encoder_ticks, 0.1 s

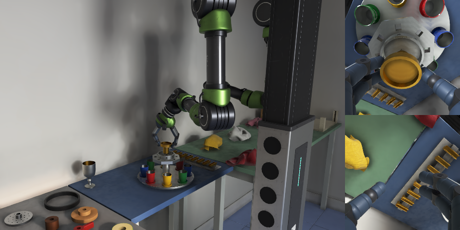R joints 0 -14 117 -30 -76 -130, 413 -277 1003, 0 0 -100, -65 76 0, 47, tips 0 -33 146, 12 31 147, -12 31 147. L joints -30 -14 111 -34 -73 -111, 406 89 970, 8 -12 -99, 84 55 0, 47, tips 0 31 145, 12 -33 146, -12 -33 147. Torso joints 819. Base. Camera -530 1118 1410, 64 -74 -21, -75 -66 1
2052,1886,3378,1704,1183,565,47,0,-33,146,12,31,147,-12,31,147,1705,1883,3314,1667,1217,790,47,0,31,145,12,-33,146,-12,-33,147,819,0,0,2048

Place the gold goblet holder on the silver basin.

2052,1886,3378,1704,1183,565,47,0,-33,146,12,32,147,-12,31,147,1713,1889,3311,1681,1212,779,33,0,9,137,12,-13,141,-12,-12,141,819,0,0,2048
